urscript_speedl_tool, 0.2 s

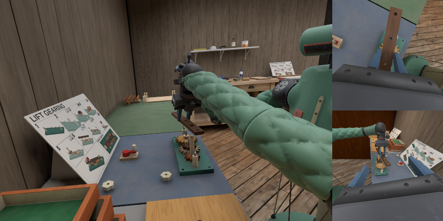R 110 62 1064, -22 17 -96, -91 -39 14, 110. L 60 228 734, -13 87 48, 97 1 25, 33. Base. Camera 380, -2 25 97, 100 7 0

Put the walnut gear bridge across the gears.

speedl(in_tool([0.000, 0.000, 0.000, 0.00, 0.00, 0.00]), a=5) # right
rq_move(0) # right
speedl(in_tool([-0.071, 0.021, -0.050, -0.31, 0.02, 0.51]), a=5) # left
rq_move(255) # left
set_base([0.000, 0.000, 0.00])
